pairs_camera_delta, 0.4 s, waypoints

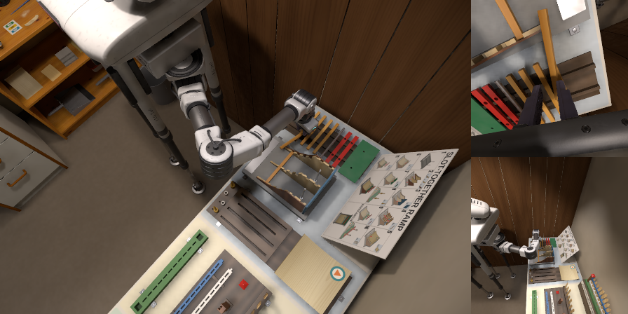R 263 -107 1150, 19 32 93, -62 -70 37, 22. Base. Camera 1106, -9 -40 -91

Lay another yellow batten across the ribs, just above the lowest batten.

position x=+10 y=-13 z=+15 rotation rx=+0.3 ry=+1.2 rz=+3.9 | base forward=+0 left=+0 turn_left=+0.0
